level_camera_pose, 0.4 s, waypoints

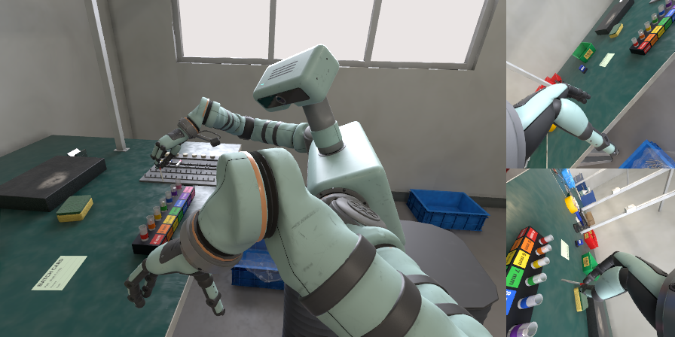R -258 335 698, -47 88 -3, -56 -32 -77, 0, tips 13 32 104, 14 46 105, 5 37 58. L -87 301 235, 0 100 0, 98 0 -19, 81, tips 13 10 103, 18 -89 104, 3 -90 105. Base. Camera 494, 1 44 90, 100 -1 0
R436584424453588497444468423000t500500500i500500500m500500500 L478575309500600500598500481081t500500500i500500500m500500500 B500500500

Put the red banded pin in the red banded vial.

R435585395432573506474483405000t500501499i500498499 L478575309500600500598500480081
